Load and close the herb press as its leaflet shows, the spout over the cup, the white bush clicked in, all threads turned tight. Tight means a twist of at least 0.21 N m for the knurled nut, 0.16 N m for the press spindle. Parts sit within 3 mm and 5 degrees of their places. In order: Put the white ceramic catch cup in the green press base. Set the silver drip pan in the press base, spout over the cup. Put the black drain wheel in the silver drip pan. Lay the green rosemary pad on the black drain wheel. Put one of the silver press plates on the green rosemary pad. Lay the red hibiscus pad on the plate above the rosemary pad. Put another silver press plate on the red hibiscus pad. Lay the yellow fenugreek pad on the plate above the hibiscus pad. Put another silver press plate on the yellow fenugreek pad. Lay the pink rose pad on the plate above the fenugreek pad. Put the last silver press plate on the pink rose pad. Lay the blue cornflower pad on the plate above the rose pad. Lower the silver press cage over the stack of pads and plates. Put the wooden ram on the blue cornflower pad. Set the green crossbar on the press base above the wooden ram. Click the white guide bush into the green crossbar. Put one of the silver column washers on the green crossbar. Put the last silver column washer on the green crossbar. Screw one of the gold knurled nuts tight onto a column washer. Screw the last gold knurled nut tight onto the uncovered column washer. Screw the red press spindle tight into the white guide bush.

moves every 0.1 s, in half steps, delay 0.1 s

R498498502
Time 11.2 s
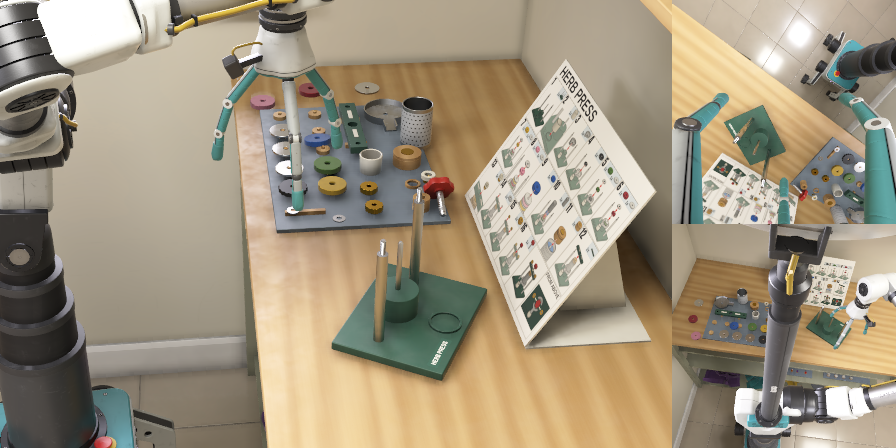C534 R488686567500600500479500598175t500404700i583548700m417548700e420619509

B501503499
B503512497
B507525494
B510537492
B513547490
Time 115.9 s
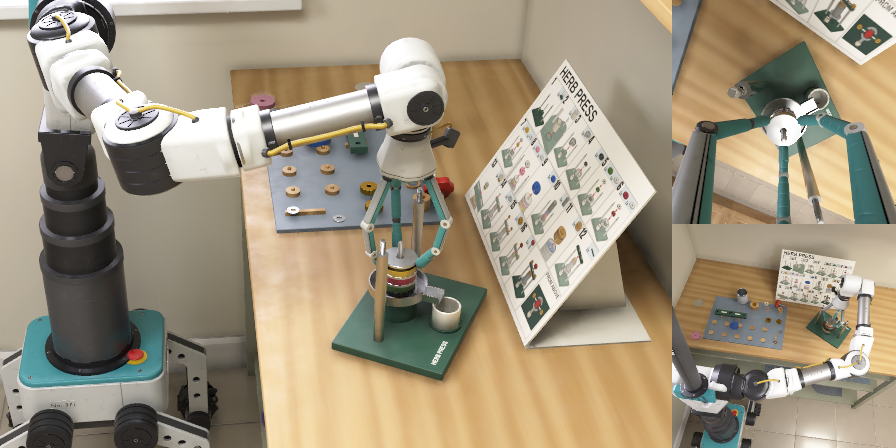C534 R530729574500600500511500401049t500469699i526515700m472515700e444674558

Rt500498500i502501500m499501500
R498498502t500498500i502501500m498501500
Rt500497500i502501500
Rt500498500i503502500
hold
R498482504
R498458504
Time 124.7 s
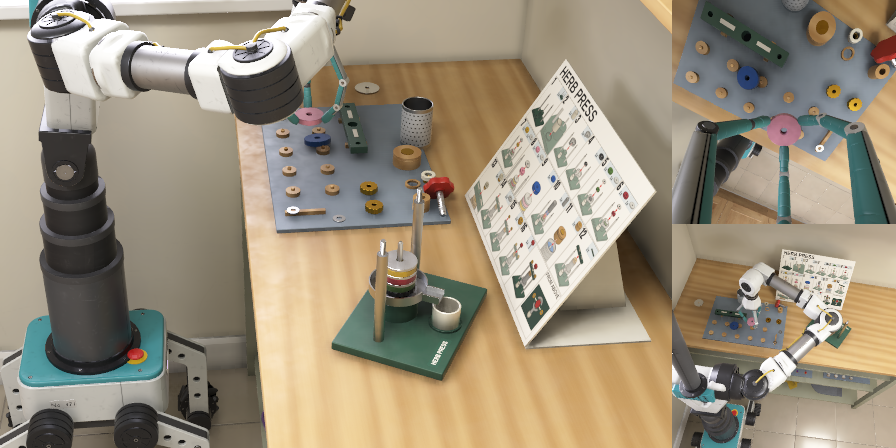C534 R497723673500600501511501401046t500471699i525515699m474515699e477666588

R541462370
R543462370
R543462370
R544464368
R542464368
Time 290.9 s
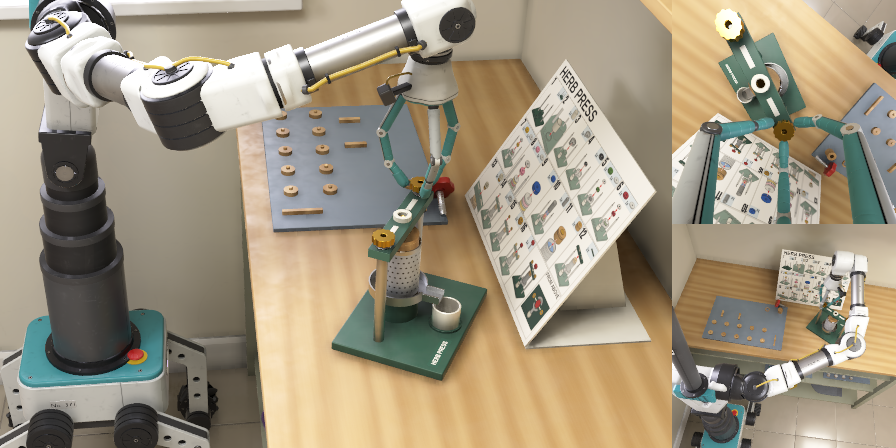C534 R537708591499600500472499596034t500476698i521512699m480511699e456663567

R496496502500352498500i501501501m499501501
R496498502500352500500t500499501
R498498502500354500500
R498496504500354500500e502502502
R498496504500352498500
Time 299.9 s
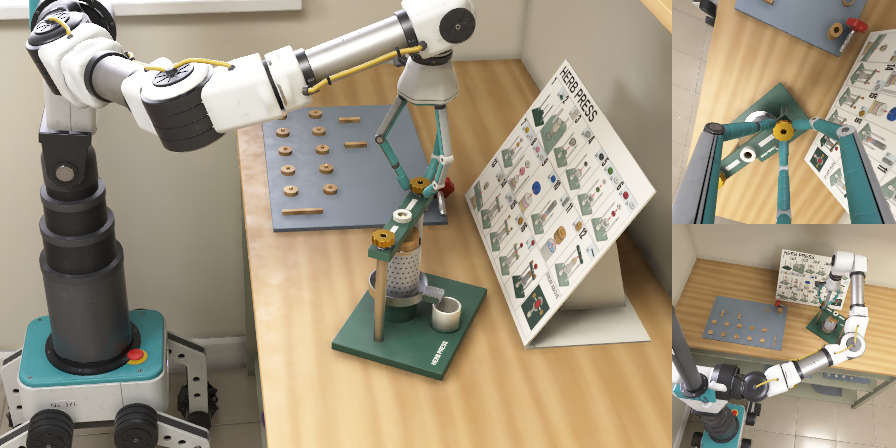C534 R537708591500600500600500496026t500480698i516511700m483509699e456663567

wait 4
R496494502
Ri473479486
hold
hold
R496492502500546500500
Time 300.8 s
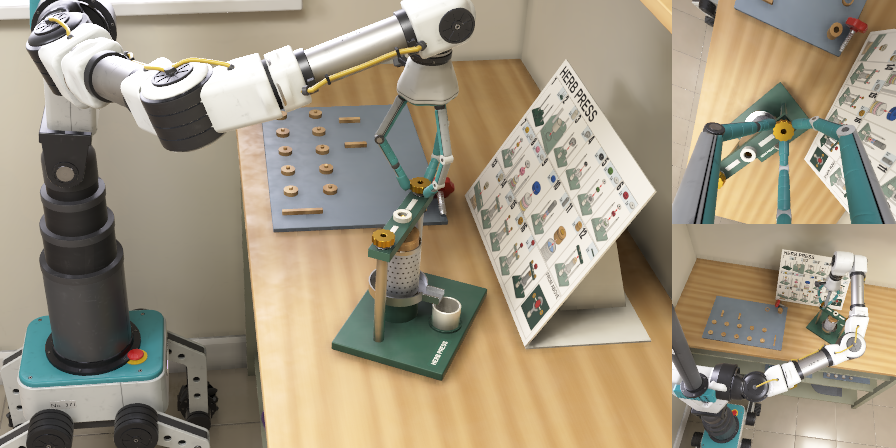C534 R537708591500600500600500496026t500480698i516510700m484509699e455663567

R496494502500592500500
R496494502500628500500
R496494504500640500500t500522493i470483486m525482488
R498494504500644500500t500515496i477488491m516486493
R498494504500646500500i477489491m515486493e502498502
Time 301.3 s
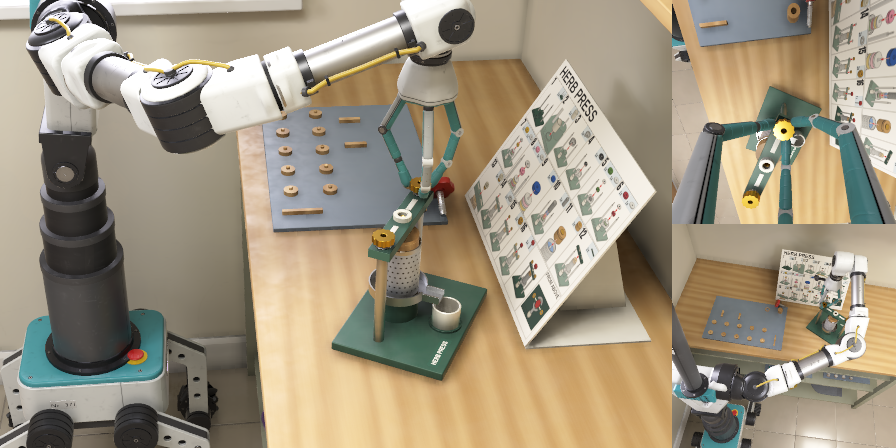C534 R537708590500600500574500433026t500480698i518508700m486511699e456664567

R498494504500648500500
R498494504500648500500
R498494504500648500500
R498494504500648500500t500516495i478487491m519486492
R498494504498648500500t500518494i476485489m522485490e500496502
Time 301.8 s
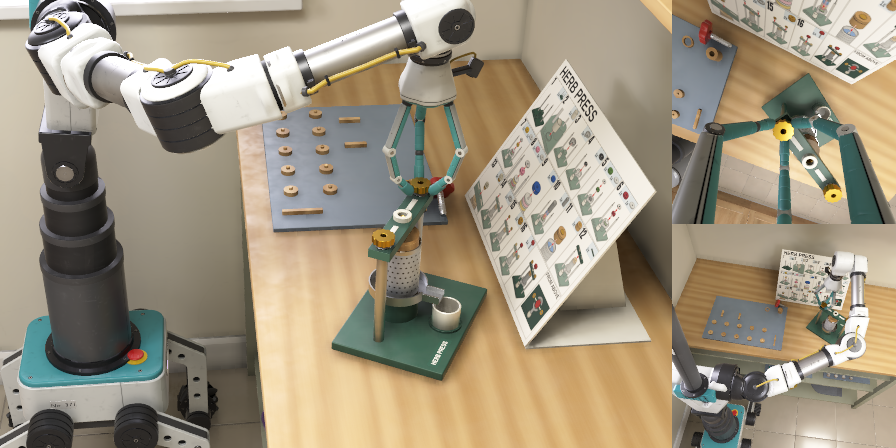C534 R537708590500600500491500400026t500479699i517509699m484510699e456663567

R498494504498648500500t500520493i473483487m525483488
R498494504498648500500t500522492i471482486m527481487
R498494502500648500500
R498494502500646498500i470482486
R498494502500646498500
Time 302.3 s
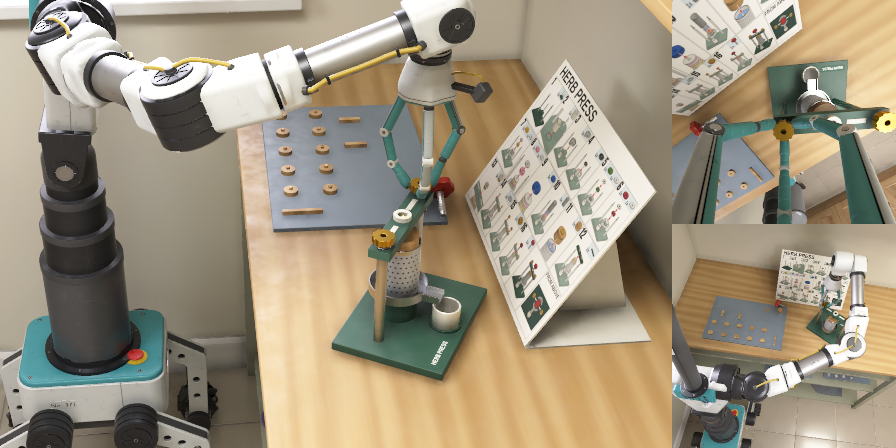C534 R537708591499600500410499457026t500480698i517509699m484510699e456663567

R498494502500648500500e502496502
R498494502500648500500
R500494502500648500500
R498494502498648500500
R498494500498648500500
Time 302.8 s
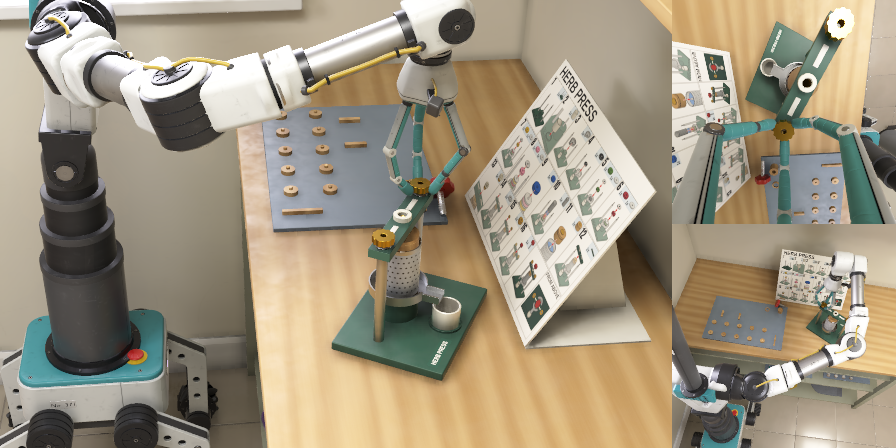C534 R537708591500600500417500556026t500480698i517509699m484510699e455663567

R498494500498648500500e500496502
R498494500500648500500
R498494500500648500500
R496494500500648500500t500521493i470483486m526480487
R496494500500648500500
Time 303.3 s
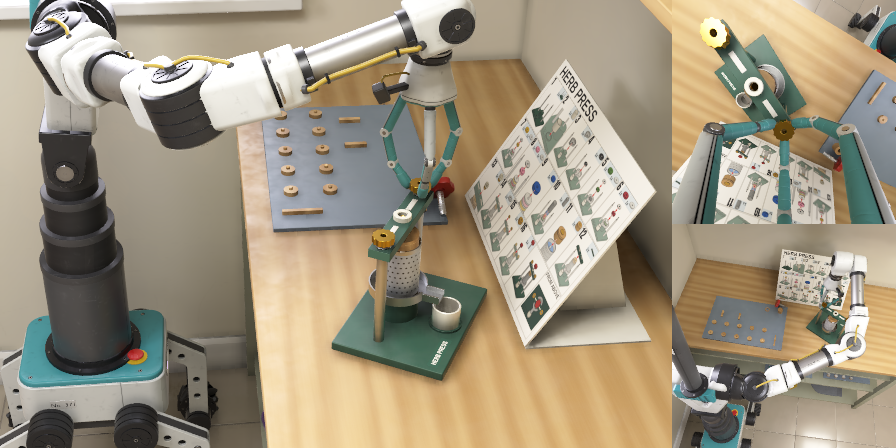C534 R537708591500600500506500600026t500480698i517509699m484510699e455662567

R496494502498648500500
R496494502498640500500e502498502
R496494502500602500500
R496494502500550500500t500516495i477487490m520485491
R496494502500480500500t500506499i492495498m507495498
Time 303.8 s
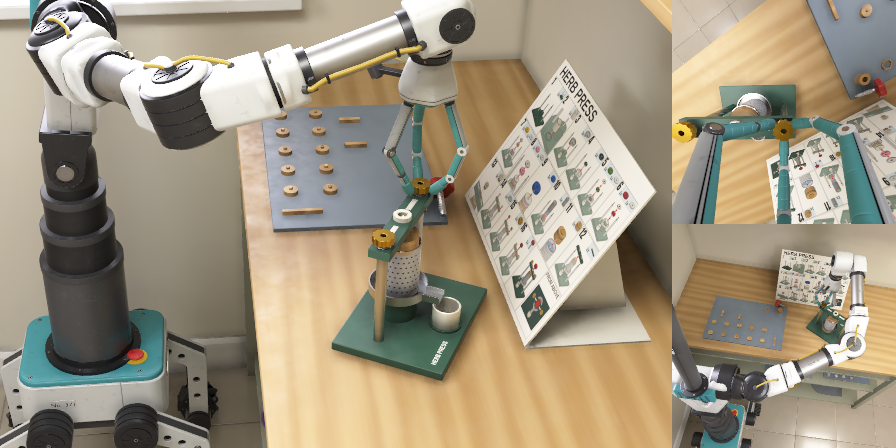C534 R537708591500600500585500552026t500480698i517509699m484509699e455662567

R496494502500420500500t500499500i501500500m500501500
R496494502500382500500t500499500i501500500m499501500
R496494500500366500500t500498500i502500500m499501500e504500502
R498496502500362500500t500498500i502500500m499501500
R498498502500360500500
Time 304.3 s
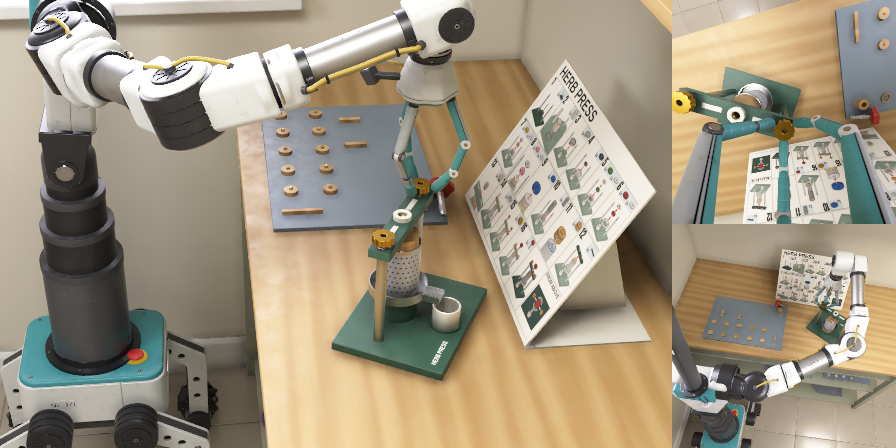C534 R537708591500600500553500585031t500478699i519511700m481510700e455663567

R498498502500358500500t500500499i501500499
R498498502500358500500t500501500i502501500m498502500
R498496502500358498500t500499501e500502500
R496496504500358498500m498501500
R496496502500358498500i501501500
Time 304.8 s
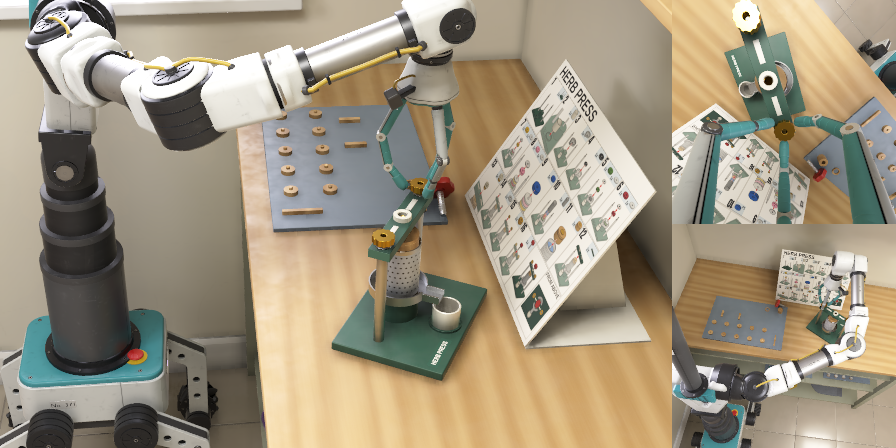C534 R537708591499600500458499591035t500477699i521512700m479512700e456663567

R496496502500358500500t500499500
R498498502500358500500e502498502
R498498502500358500500
R498496504500358498500
R496496504500358498500
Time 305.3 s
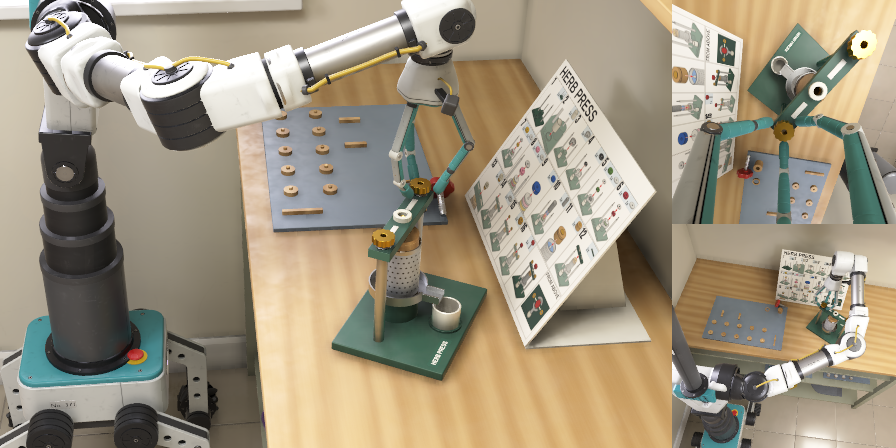C534 R537708590500600500400500504037t500475699i522513700m478512700e456663567

R498498502500358500500
R498498502500358500500
R498496502500358500500
R496496502500358500500e498500500
R496496502500358500500
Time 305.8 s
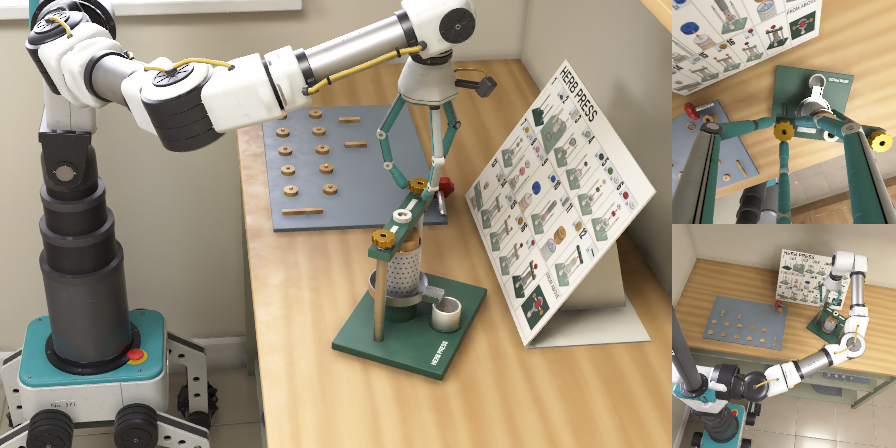C534 R537708591500600500435500424037t500475699i522513700m478512700e456663567

R496496502500358500500
R498496502500360498500
R498498502500360498500t500503500i497498500m503498500
R498498502500358500500t500505500i495497500m505497500
R498498502500366500500i495497500m505497500e502498502
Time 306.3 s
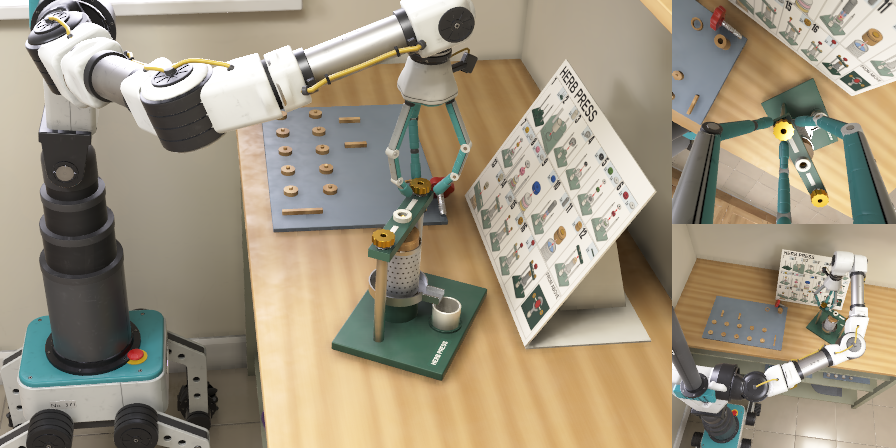C534 R537708591500600500528500404036t500475699i522512700m479512700e456663567

R498496504500402500500t500501500i495497500m505497500
Rt500502500i498499499m503499499
R496496502500478500500t500510497i488493495m514493495
Rt500519494i477486490m525488490
Rt500524491i471481486m531484486
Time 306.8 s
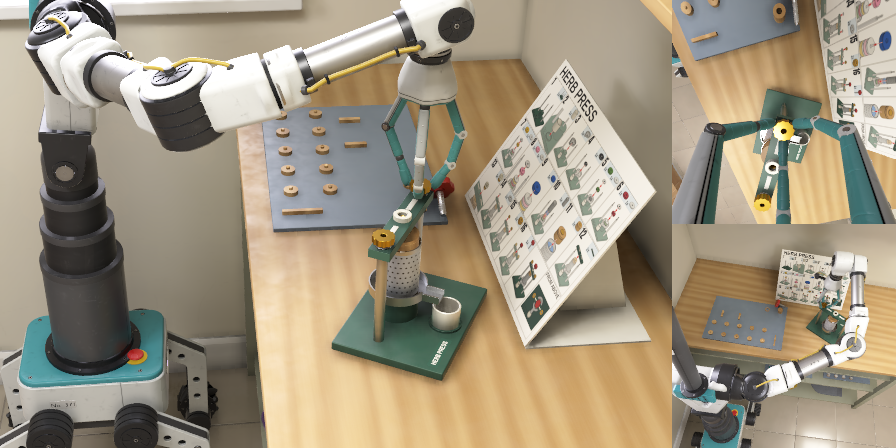C534 R537708591500600500578500438028t500479700i517511700m482509700e455663567

Rt500516495i480486492m523489491
R498496502500522500500m522490491
R498496502500560500500
R498496502500598500500
R498496504500620500500
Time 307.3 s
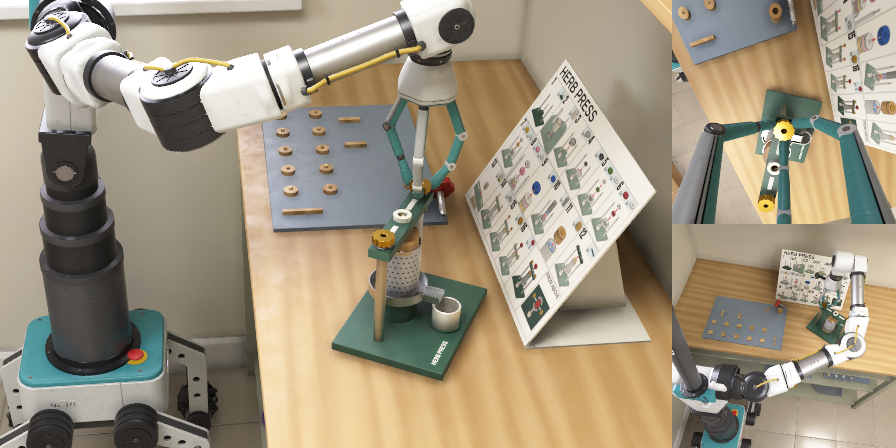C534 R537708590500600500571500430026t500480699i518509699m484510699e456663567

R498496504500628500500t500517495i477487491m521487491
R498496502500630500500t500519493i474486489m524485489
R498496502498632500500t500521493i471484488m527484488e500494502
R498496502498632500500t500522492i470483487m529483487
R498496502498632500500
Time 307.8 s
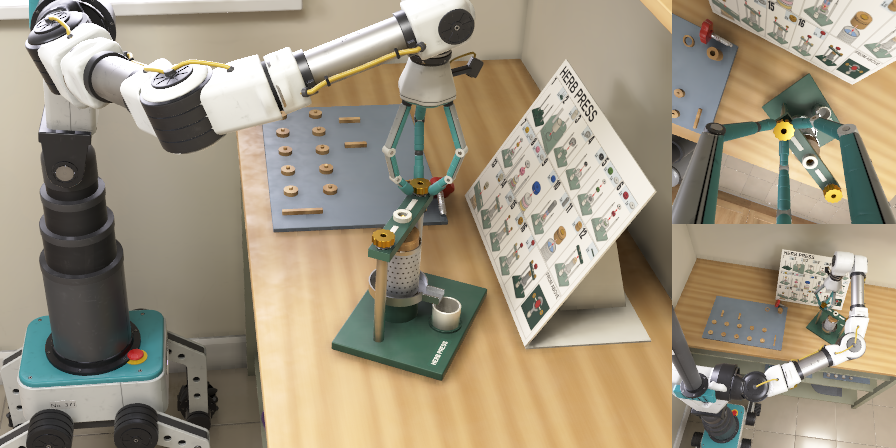C534 R537708591500600500492500400026t500480699i517509699m484509699e456663567

R498496502500632500500
R498496502500632500500
R498496502500634500500
R498496502500634500500
R498496500500634500500
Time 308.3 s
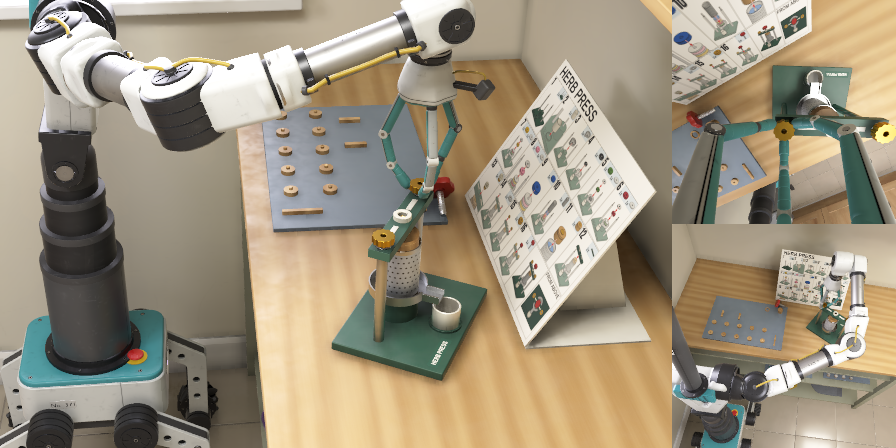C534 R537708591500600500416500446025t500481698i517510699m484509699e456663567

R498496500498632500500t500515496i478487492m521488492e500494502
R498496500498632500500t500516495i477487491m522487491
R498496502498632500500t500518494i474485489m525485489
R498496500500632500500t500520493i471483487m528483487
R496496500500616500500t500521492i470482486m529483486
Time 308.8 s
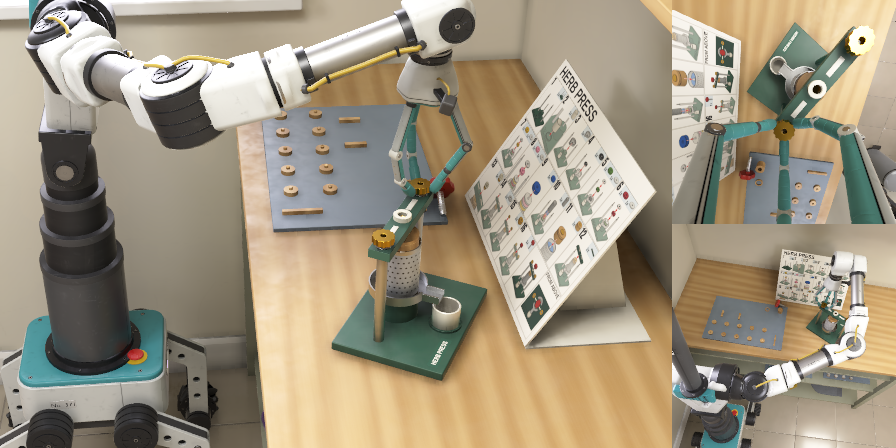C534 R537708591500600500407500536026t500481699i517510699m484510699e455663567

R496496502500588500500
R496496502500564500500t500521493
R496494502500548500500
R496494502500542500500t500518494i474486489m525485489
R496494502498538500500t500515496i477487491m522486491
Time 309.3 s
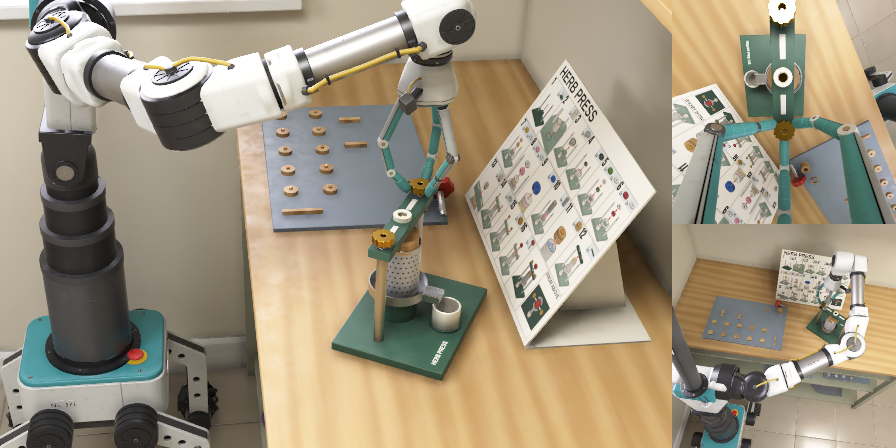C534 R537708591500600500447499585025t500481698i517510699m484510699e455663567

R496494502498538500500t500517494i473485489m524484489
R496496502498538500500t500515496i476487491m522486491
R496496500500538498500t500518494i473486489m525485489
R496496500500538498500t500520493i471484487m527483487
R496496500500538500500t500522493i469483487m529482487
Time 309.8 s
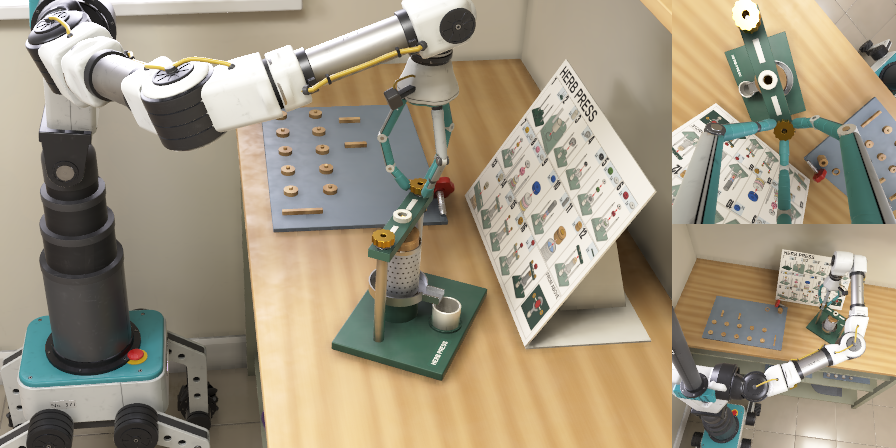C534 R537708591500600500470500595026t500481699i517510699m484510699e456663567

R496494502500538500500t500521493i469483486
R496494502500538500500e500492502
R496494502500538500500
R496494502500538500500
R496496502500538500500
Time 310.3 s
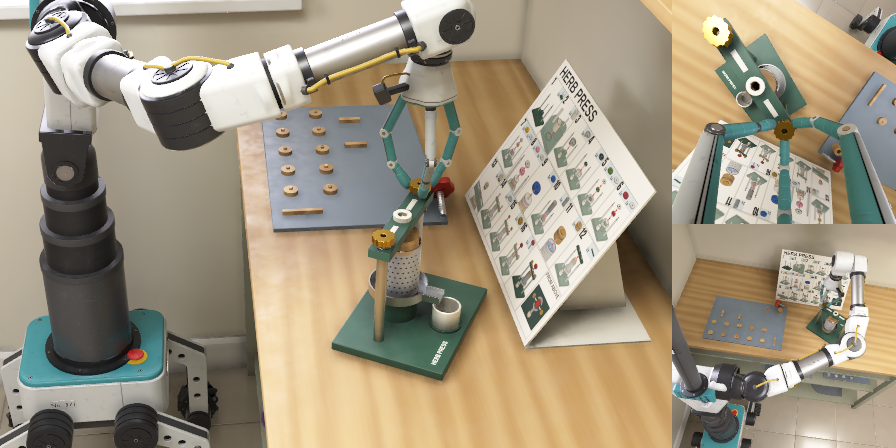C534 R537708591500600500496500600025t500481698i518509699m484510699e455662567

R496496502500538500500i469485487m528481487
R496496502498538500500
R496496502498538500500
R496494502500538500500i468486486m527480487
R496494502500534500500
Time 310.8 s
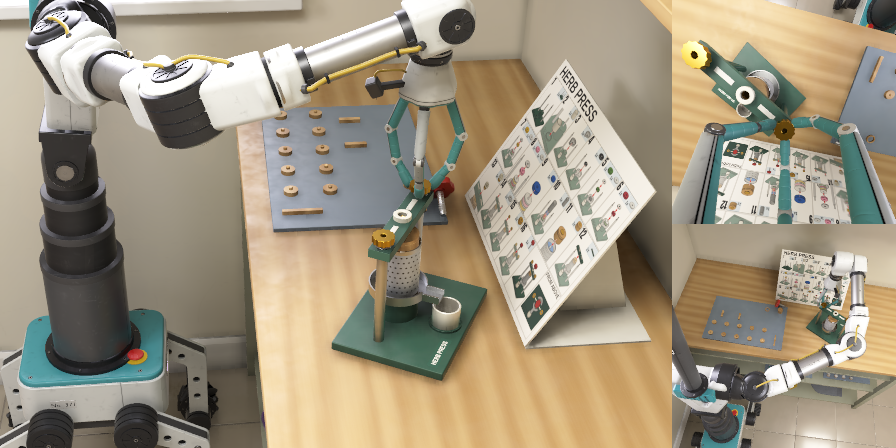C534 R538708591500600500522500597025t500481698i518509699m485511699e455662567

R496494502500526500500
R496496502500520500500
R496496502500516500500i467487486m526478487
R496494502500514500500
R496494502500514500500
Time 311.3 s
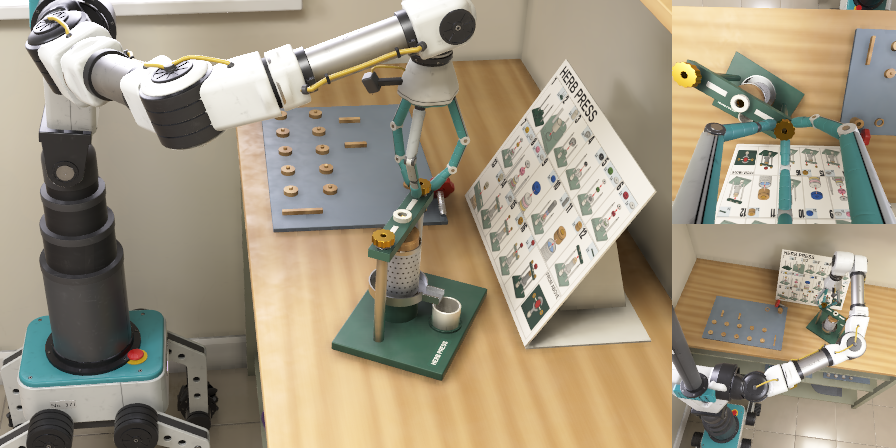C534 R538708591500600500539500592025t500481698i518509699m485511699e455662567

R496494504500514500500
R496494504498514500500i466488486m525478487
R496494502498514500500
R496494502500514500500
R496496502500514498500
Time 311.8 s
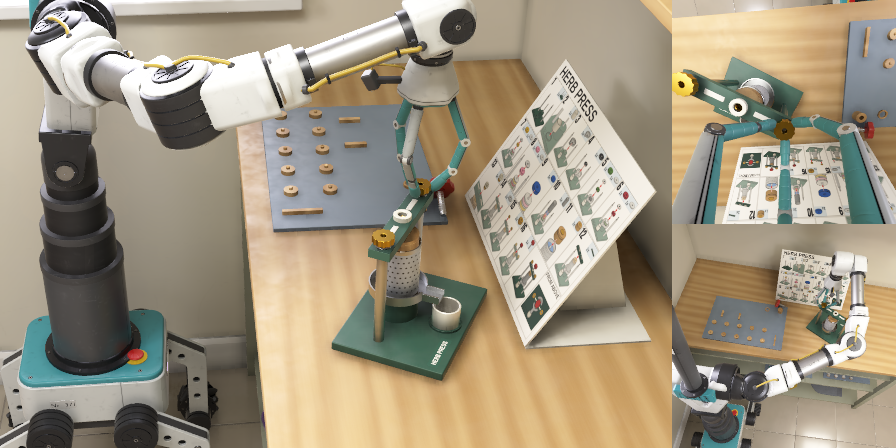C534 R537708591500600500548500588025t500481698i518509699m485511699e455662567

R496496502500514498500t501521493i466489486m525477487
R496494504500514500500
R496494504500514500500t501521493i465490486m524476487
R496494504500514500500
R496496502500496500500
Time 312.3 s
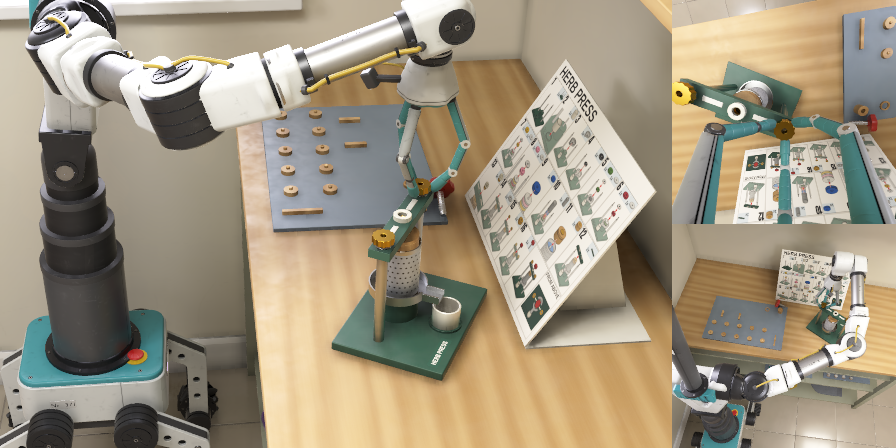C534 R537708591500600500555500584025t500481698i518509699m485511699e455662567

hold
hold
hold
hold
Rt500510497i482495494m513488494
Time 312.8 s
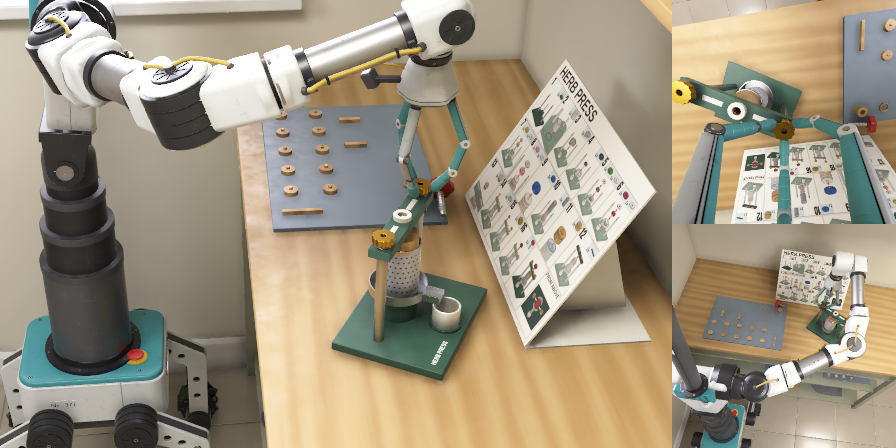C534 R537708591500600501553500585025t500481698i517510699m484510699e455663567

Rt500499500i500499500m501500500
Ri501500500m499500500
Rt500499500i501501500m499500500
Rt500498500i501501500m499500500
Rt500497500i502501500m498500500
Rt500497500i502502500m497501500
Rt500499500
Rt500499501i502501500m497502500
Ri501501500m498501500
R498484502t500498501
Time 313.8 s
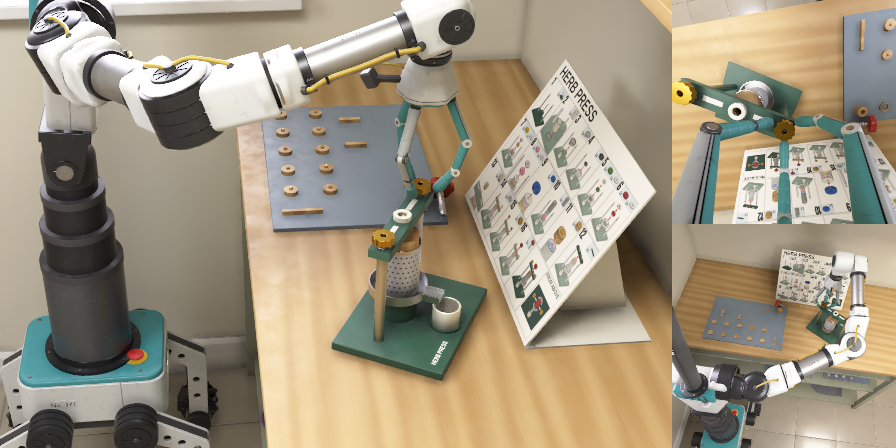C534 R537708590500600500553500585036t500476699i522512700m479513700e455662567

R498458502
R501442520502494498500t500501500i498499500m501499500
R508442550508484498500
R517466581512476500500
R524502605516470501500
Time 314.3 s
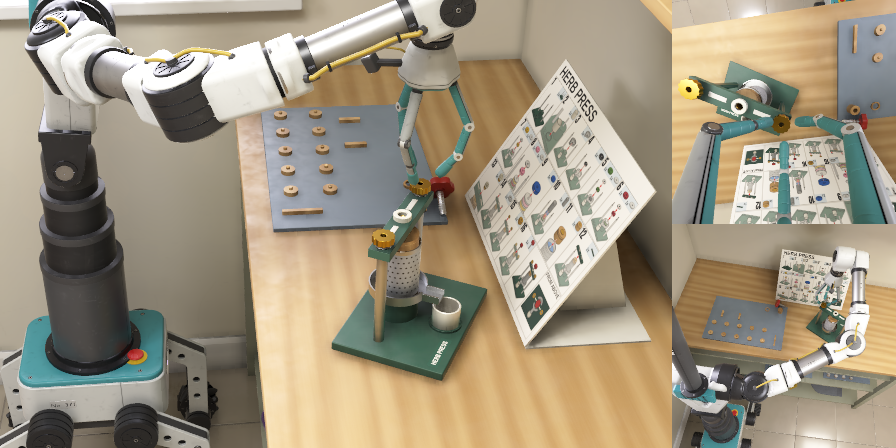C534 R538701593500600502551498586037t500475700i521512700m478513700e457660569

R527536617518468501500
R527560619520466499500
R525572617520466497500
R525580615520466497500
R523584613520468495500e533538523
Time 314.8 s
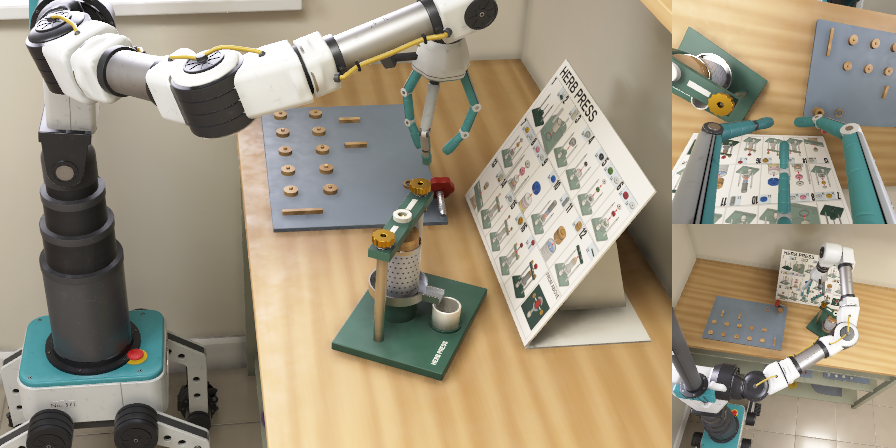C534 R544708616498599514530487594036t500476700i521512700m479513700e465663575

R523586613520468495500
R523584611520468493500
R522582607520468493500
R520572595520468491500
R517558577520468491500
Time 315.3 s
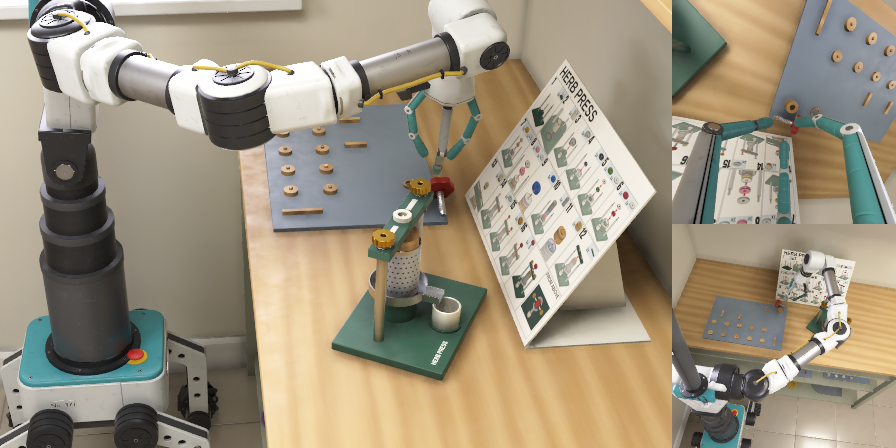C534 R549725639497596527507474596036t500476700i521512700m479513700e473671581

R510538552518474491500
R505520530512484495500
hold
hold
hold
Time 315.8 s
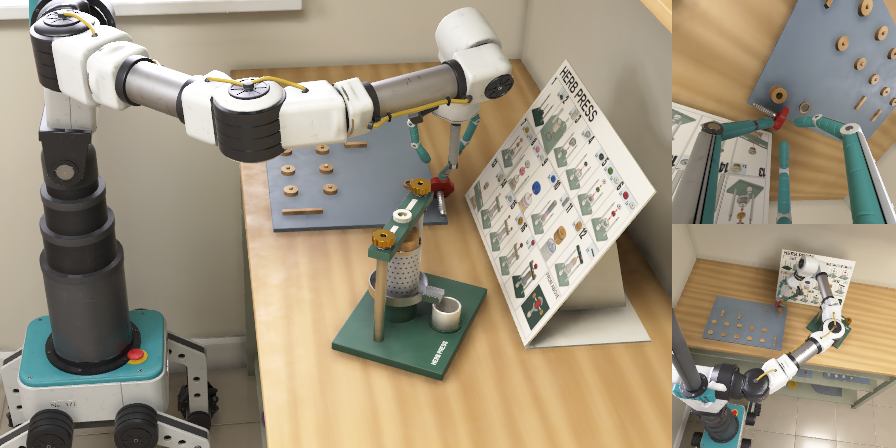C534 R552734650496593536490464593036t500476700i521512700m479513700e475677584

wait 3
R496498502
hold
hold
R498498500
hold
hold
R502518510500504500500
R503536520500508500500
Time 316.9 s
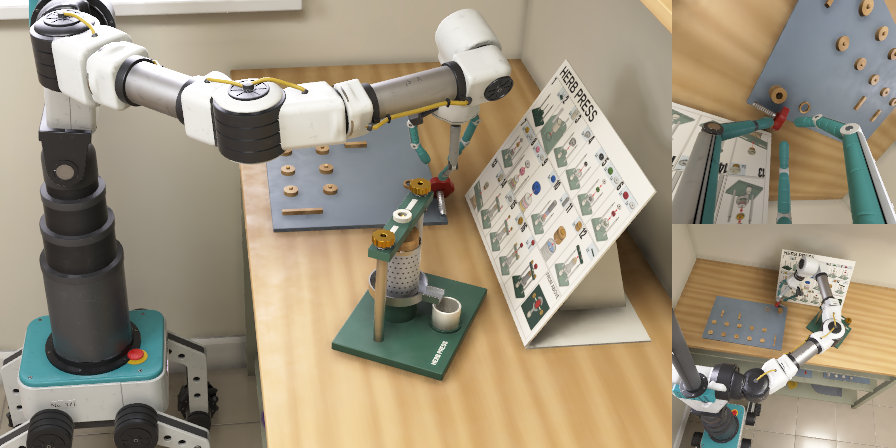C534 R552734650496593536490463593036t500476700i521512700m479513700e475677584

R503550526500508500500
R501548524
R499534516
R498516508500500498500t500503500i497498500m503498500
R498506504t500506500i495497500m505497500
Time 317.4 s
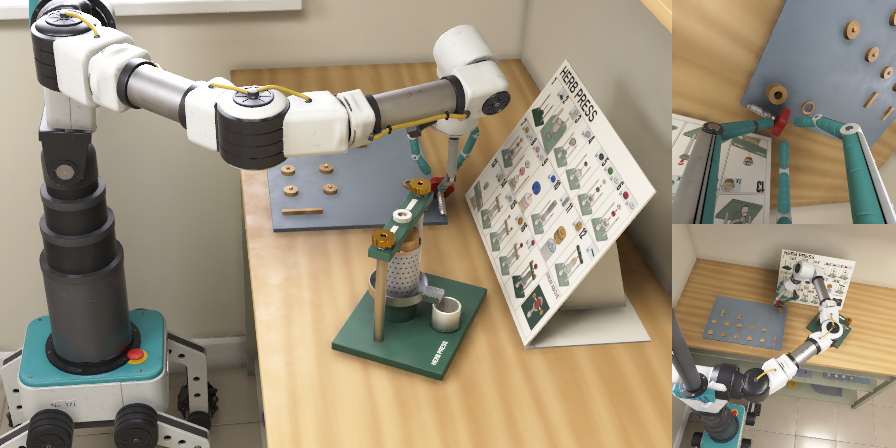C534 R553743654497593537494463593035t500476700i521512700m479512700e476681585

R498500502500500500500
Rt500505500i495497500m505497500
Rt500506500i495497500m505497500
Rt500506500i495497500m505497500
Rt500501500i495497500m505497500
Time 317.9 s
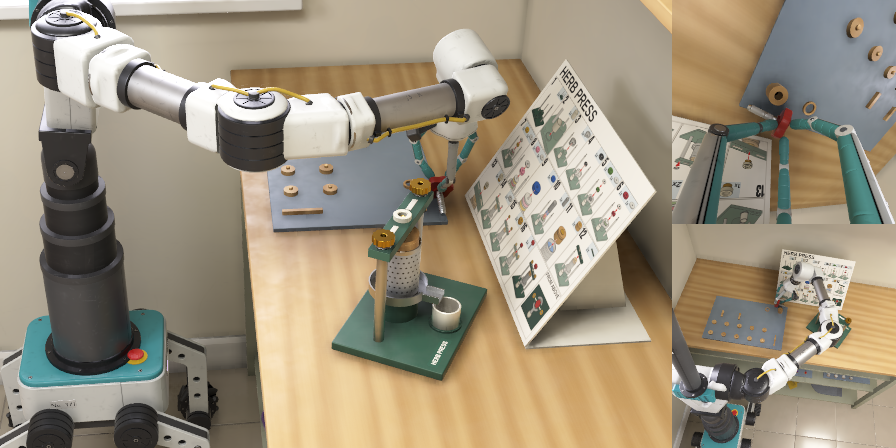C534 R553743654497593537494463593020t500484700i514508700m486508700e476681585

Ri500500499m505496499
Rm505496499
Rm505496499
Rm505496499
Rt500507497i494496498m506496497
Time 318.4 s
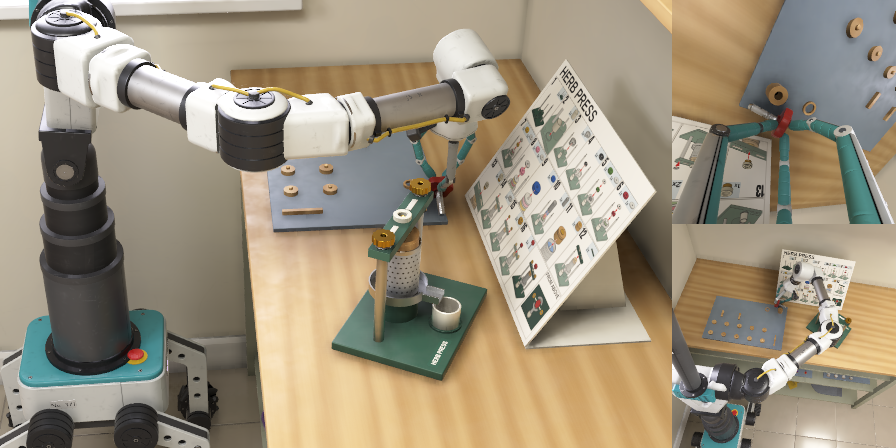C534 R553743654497593537494463593016t500483700i513508699m491506700e476681585

Rt500513496i488493496m511493495
Rt500517494i483490493m515489492
Ri488491495m513488493
Ri491491496m511487494
Rt500514495i492490496m511486494
